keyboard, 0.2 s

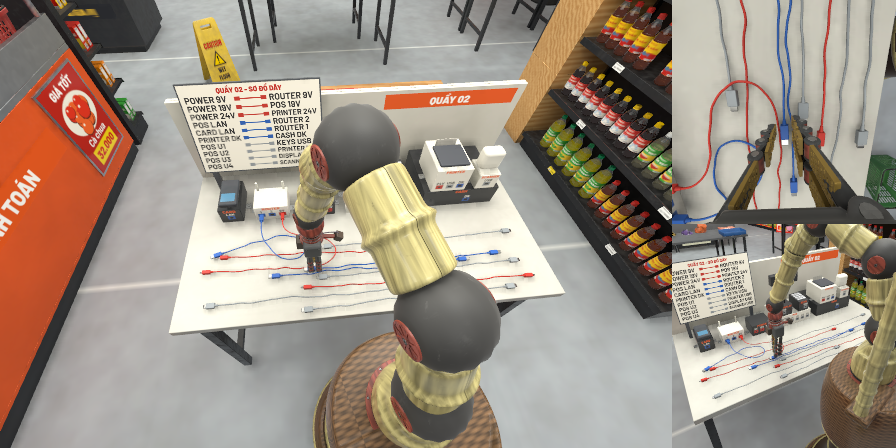R -70 889 466, 0 100 0, 10 1 -99, 25. Base. Camera 1734, 0 82 58, 100 0 0

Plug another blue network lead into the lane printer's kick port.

> f15
